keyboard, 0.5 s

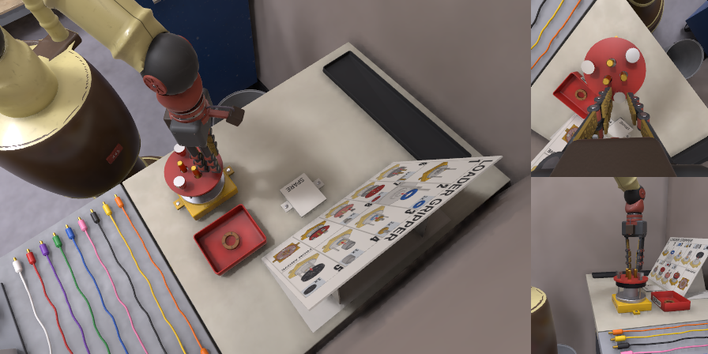R -152 626 333, 1 100 -1, 10 1 100, 30. Base. Camera 784, -5 91 41, 100 5 0

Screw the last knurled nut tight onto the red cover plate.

> a13 r37 w6 z40
